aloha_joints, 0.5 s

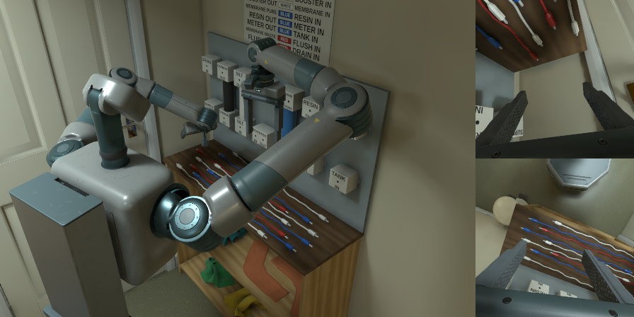R joints 126 33 -95 105 -58 97 -105, 508 -139 439, 1 -2 -100, 3 100 -2, 95. L joints 105 31 -124 97 -124 93 -52, 734 365 193, 41 67 -62, -85 53 0, 95. Torso joints 709. Base. Camera -459 -746 1042, 69 50 -52, 58 -81 -2
[1.827, 0.546, -2.160, 1.698, -2.160, 1.619, -0.908, 0.74, 2.203, 0.575, -1.657, 1.841, -1.010, 1.692, -1.836, 0.74, 0.709, 0.000, 0.000, 0.000]

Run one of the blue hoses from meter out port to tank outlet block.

[1.798, 0.541, -2.169, 1.690, -2.181, 1.604, -0.892, 0.33, 2.206, 0.502, -1.811, 1.904, -1.180, 1.644, -1.471, 0.32, 0.708, 0.000, 0.000, 0.000]
